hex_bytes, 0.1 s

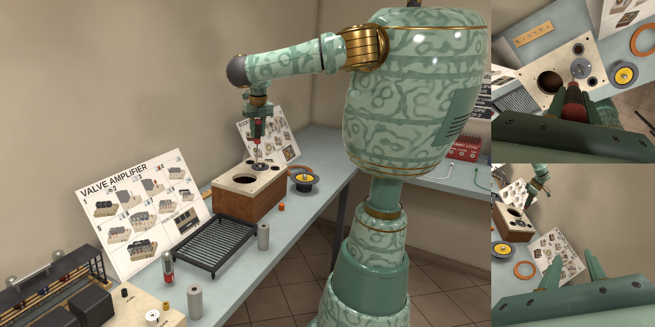R 532 257 1639, -99 16 -1, -13 -81 58, 42. L 48 438 1308, 0 100 1, 94 0 33, 29. Base. Camera 735, 0 40 92, 100 0 0

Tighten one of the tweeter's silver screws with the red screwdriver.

8008008008008008009DB7FB8008038017FF52CFEE800800800
